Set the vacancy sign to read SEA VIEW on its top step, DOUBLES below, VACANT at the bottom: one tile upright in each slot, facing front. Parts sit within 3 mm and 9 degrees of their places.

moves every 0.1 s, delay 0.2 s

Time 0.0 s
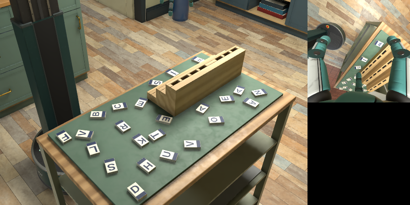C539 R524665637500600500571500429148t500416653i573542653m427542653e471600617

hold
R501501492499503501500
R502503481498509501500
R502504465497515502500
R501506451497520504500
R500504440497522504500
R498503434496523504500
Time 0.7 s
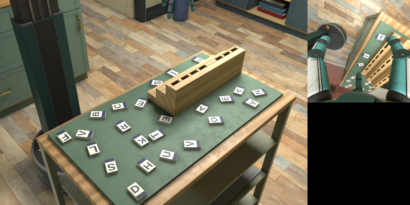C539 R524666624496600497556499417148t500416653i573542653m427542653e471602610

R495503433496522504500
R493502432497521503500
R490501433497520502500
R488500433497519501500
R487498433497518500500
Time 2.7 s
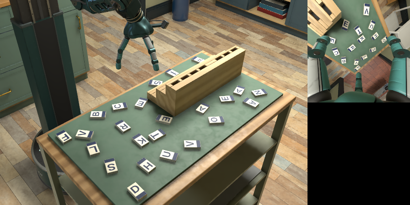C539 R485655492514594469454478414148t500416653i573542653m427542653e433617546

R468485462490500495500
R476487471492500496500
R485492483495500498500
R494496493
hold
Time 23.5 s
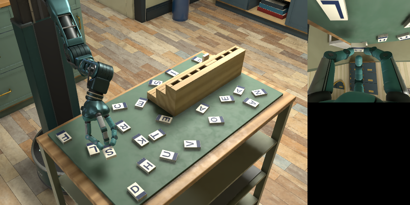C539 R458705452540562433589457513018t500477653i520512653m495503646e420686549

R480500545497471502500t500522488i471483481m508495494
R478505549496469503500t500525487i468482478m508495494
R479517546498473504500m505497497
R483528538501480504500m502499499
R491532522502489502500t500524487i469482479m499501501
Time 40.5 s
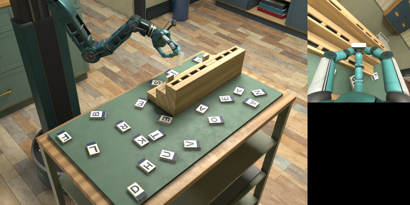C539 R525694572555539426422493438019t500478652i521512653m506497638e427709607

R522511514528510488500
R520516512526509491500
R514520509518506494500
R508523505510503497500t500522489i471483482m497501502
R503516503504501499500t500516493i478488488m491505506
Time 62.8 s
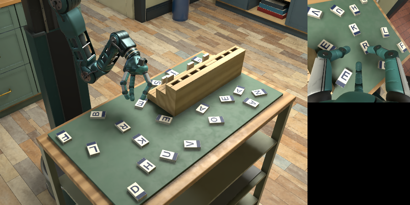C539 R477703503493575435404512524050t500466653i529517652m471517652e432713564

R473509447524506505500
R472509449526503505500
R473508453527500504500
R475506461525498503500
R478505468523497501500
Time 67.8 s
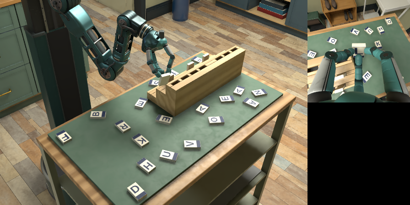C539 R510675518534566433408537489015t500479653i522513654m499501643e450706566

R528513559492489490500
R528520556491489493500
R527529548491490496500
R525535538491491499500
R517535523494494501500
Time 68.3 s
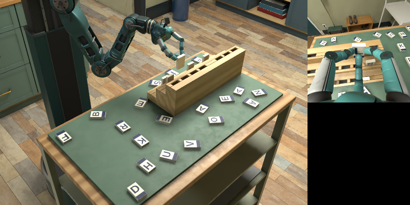C539 R525680548557547432420549466015t500479653i522513654m499500643e435713581

R509530511497496501500
R503517503
R500506501
R499500500500500500500
R500500500
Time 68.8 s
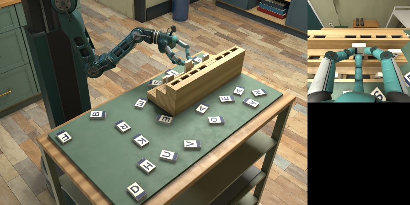C539 R531694557562542434422546457015t500479653i522513654m499500643e428715582

hold
R501501500500501501500
R501502501499501501500
R501504501
R500507501
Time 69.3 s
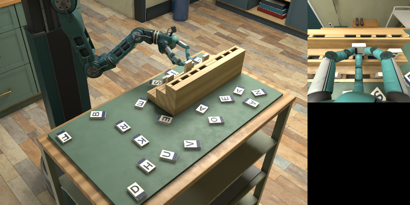C539 R532694557561542433421545457015t500479653i522513654m499500643e428715582

R499509500
R499509500
R500508500
R501507500
hold
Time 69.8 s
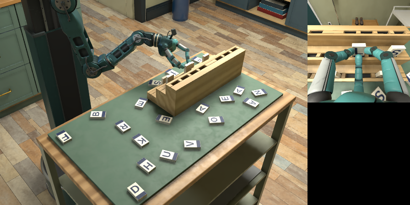C539 R531698557561542433421544457015t500479653i522513654m499500643e426716582

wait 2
Rt500515493i480488489m497502502
Rt500504496i490494494m487507505
Rt500492499i503502498m476514508
Rt500488500i508504499m475515508
Rt500487501i510506500
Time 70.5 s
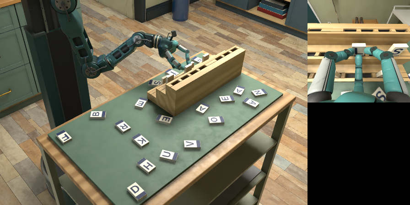C539 R532699557561542433421544457020t500478652i521512653m493504646e426716582

Rt500493501i507504501
Rt500498500
hold
R499500500
Ri499500500
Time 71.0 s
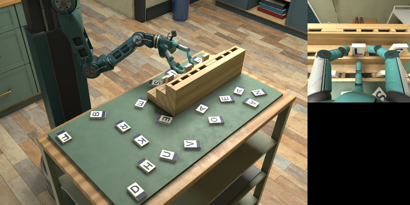C539 R532699557561542433421544457051t500466652i530517653m471517653e426716582

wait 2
R494493506
R487484509502501498500
R481473497506502493500
R478466479511504489500
R478464460513506487500
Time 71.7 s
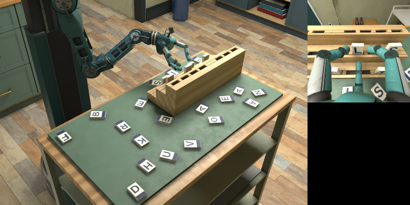C539 R527693558562542433423549459050t500466652i529517653m471517653e424716582

R479467450513508487500
R481473443512509488500
R483480441510510490500
R483487439508510492500
R484492438507510495500
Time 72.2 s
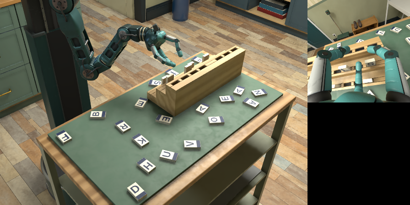C539 R517678533562543435432571483050t500466652i529517653m471517653e427716576

R484498437506510497500
R485502437506510499500
R485506437506509499500
R485508437506509500500
R485511438506508500500
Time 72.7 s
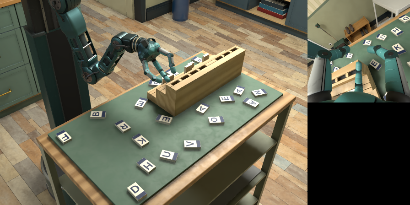C539 R509677500553549431435576503050t500466652i529517653m471517653e431713565

R485512438507507501500
R484515438507506500500
R484517439508506500500
R483519440508506499500
R483520440509506499500
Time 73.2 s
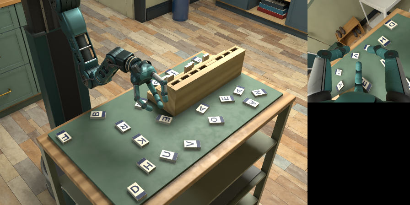C539 R501685468545558432436574521050t500466652i529517653m471517653e433708549

R483522441510505499500
R483524442511505498500
R482526444512505497500
R482527446513505497500
R483527452513506498500
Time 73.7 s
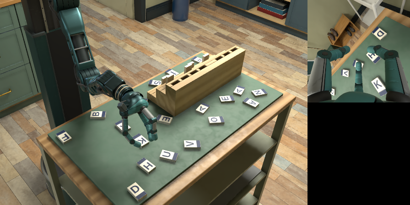C539 R492697437540569440441570541050t500466652i529517653m471517653e432699532

R485528459513506499500
R488529468513505499500
R490530477511504500500
R495530488507503500500
R498527496
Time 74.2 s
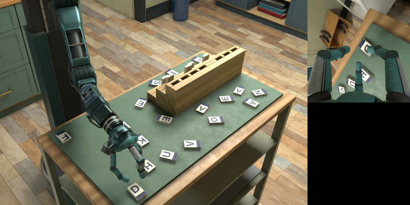C539 R484712418537581454447559561050t500466652i529517653m471517653e431685516

R500517501
hold
hold
R500500500
hold
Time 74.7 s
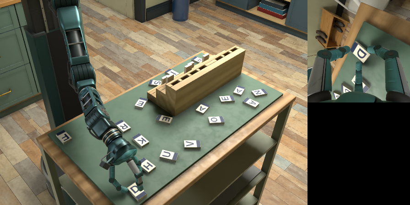C539 R484720417537582456448558563050t500466652i529517653m471517653e431684516

Ri491495500m508495500
Ri492496501m508495501
Ri491495500m510494499
Ri490494498m511494498
Ri489493497m512493496
Ri488493496m513493495
hold
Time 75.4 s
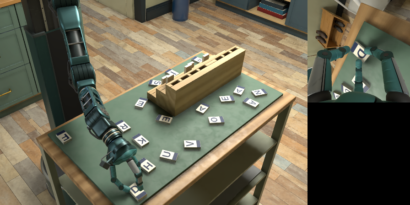C539 R484719417537582456448558563039t500466652i521512654m479512654e431684516

hold
Rm513492494
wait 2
R501490500
R503479502499499501500
R513469512494494504500
R523467525488488509500
R532468538485484513500
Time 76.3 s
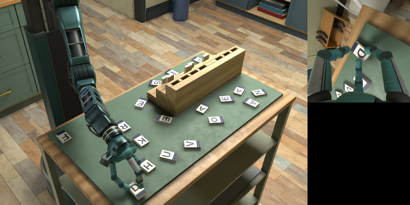C539 R485714417536582455446558562038t500466652i522513654m480512654e432685517

R537471545484482515500
R538475549484482516500
R537478550485483517500
R536480552486483517500
R535481552486484516500
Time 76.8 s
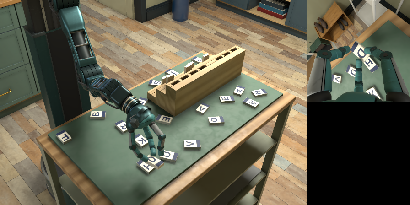C539 R501699438532576443419553526038t500466652i522513654m480512654e440693529

R535482554486484516500
R535483554487484516500
R534484554488484516500
R532485555488484515500
R531485556488484515500
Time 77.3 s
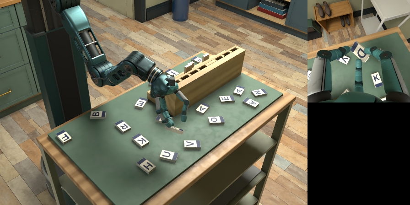C539 R519689466528569433405529489038t500466652i522513654m480512654e450695541

R531486557488484515500
R530487557489484514500
R529487558489485514500
R527488559489485514500
R526489560490484514500
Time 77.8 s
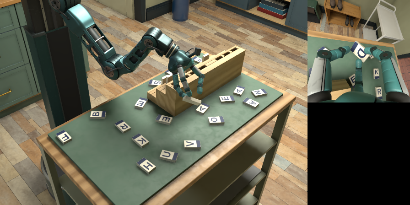C539 R535682495531561427409498459038t500466652i522513654m480512654e462694553

R525490559490484514500
R524491560490484515500
R523492560489483515500
R522493561489483516500
R521494562489483516500
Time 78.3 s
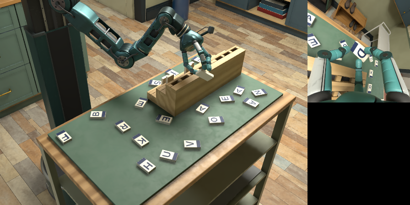C539 R548676527538555425428466439038t500466652i522513654m480512654e472688569

R521495562490482516500
R520497562489481517500
R519499562489480519500
R518503562488479520500
R517507561487478521500
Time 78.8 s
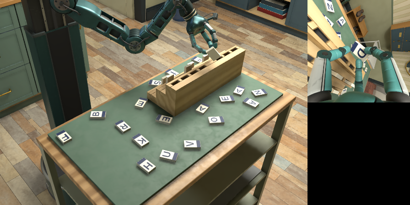C539 R559674559546552428465436432038t500466652i522513654m480512654e480678587

R517514556487477521500
R516520549488477522500
R515527537489478520500
R514532526491481517500
R509533514494487512500
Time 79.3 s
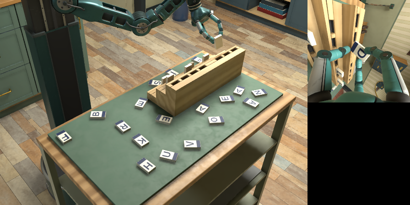C539 R568682590554555436523418448038t500466652i522513654m480512654e484665601

R505527506497492506500
R502516502499496502500
R500506500
R500500500500500500500
hold
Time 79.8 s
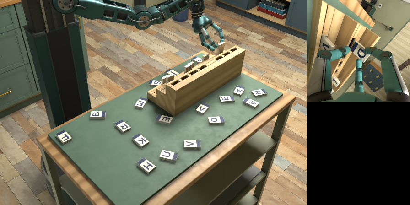C539 R571693594556557440539418458038t500466652i522513654m480512654e485664603

hold
R499502499501500500500
R499504498501499500500
R499506498
R500506499
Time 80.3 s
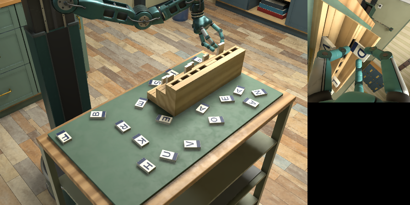C539 R571694594556558440539418458038t500466652i522513654m480512654e484665603

R500508500
R499509500
R499509501
R499507501
hold
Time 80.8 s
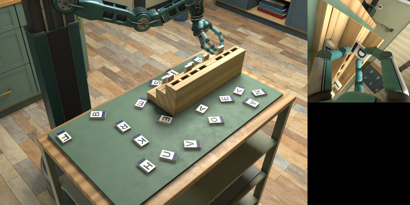C539 R571698594556558441539418458038t500466652i522513654m480512654e484666602

R500501500
hold
hold
Ri505503500m494504500
Ri508504500m491505500
Ri509505500m492505499
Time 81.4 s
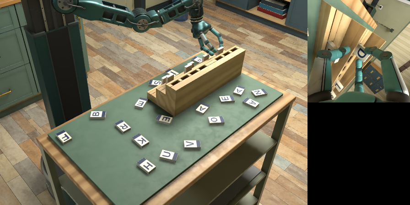C539 R571699594556558441539418458039t500466652i522513654m480512654e483667602

Ri505503500m494504500
Ri500500499m499501500
Rm501500500
R500500500i498499499
hold
Ri499499499
hold
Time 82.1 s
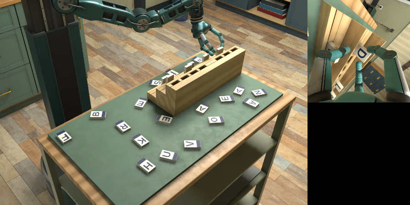C539 R571699594556558441539418458048t500466652i527516653m473516653e483667602

hold
R494493506i502501500m498501499
R489483509501502500500
R491471498503508502500
R496462479505515505500
R500462457507518508500
R500470444508517510500
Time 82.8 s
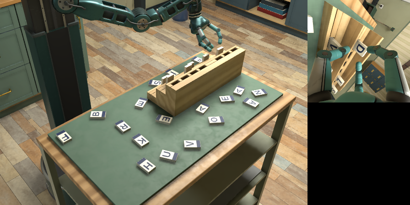C539 R567691594551560438537420453050t500466652i528516653m471517652e486661602

R498478436508514509500
R496483435508511508500
R494489435509508506500
R492492435510507504500
R489499434510505502500
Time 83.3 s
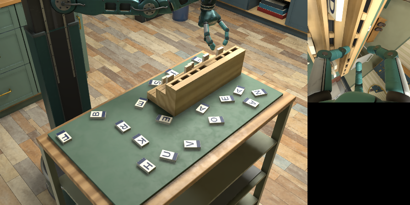C539 R566678564524575438534434434051t500466652i529517653m471517652e494637582

R488501434510504500500
R485506435510503499500
R483508436511502499500
R480513437511502498500
R478513438511501496500
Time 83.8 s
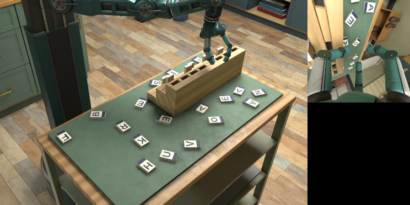C539 R560679531518585451530448420051t500466652i529517653m471517652e491633557

R475517440510500495500
R473518441510500493500
R470521444510500492500
R468521445509499491500
R465521447508498489500
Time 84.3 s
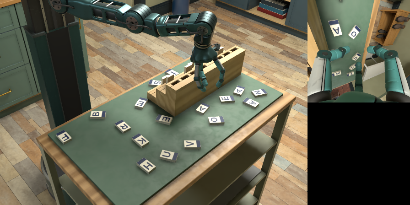C539 R548688500525591468525462411051t500466652i529517653m471517652e480639534

R463522448507498487500
R461523450505499486500
R459524452503500485500
R457525455501500483500
R456526458500501483500
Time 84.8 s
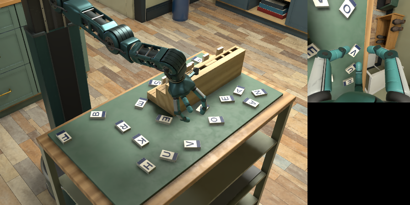C539 R530699473546587481520469407051t500466652i529517653m471517652e462651515

R458530464499503484500
R464533472498504487500
R478532485498503492500
R492528495
R500517500500500500500
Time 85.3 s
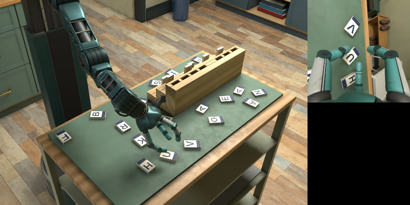C539 R510714454567571478508465407051t500466652i529517653m471517652e443666509

R501506500
hold
hold
hold
hold
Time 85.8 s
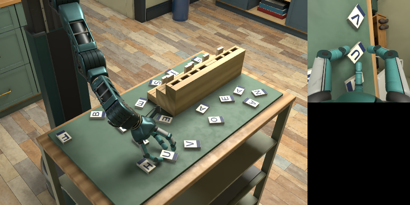C539 R509720454567571478507465407051t500466652i529517653m471517652e443664509

Rt500506500i495497500m504498500
R500499501500499500500t500511500i490494500m509495500
Rt500512500i489494500m510494500
Rt500512500i490494500m510494500
Rt500505500i495497499m504498500
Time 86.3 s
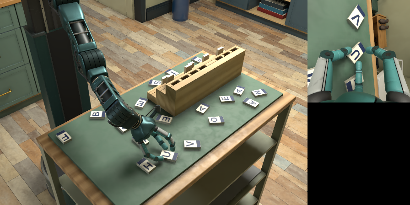C539 R509719454567571479508465407034t500475653i521512653m477513652e443664509

Rt500501499i498499499m502499499
Rt500510495i489494494m513493494
Rt500518490i480488487m523487486
R500498500t500526486i473484480m531482479
R501488500i481489485m532482479
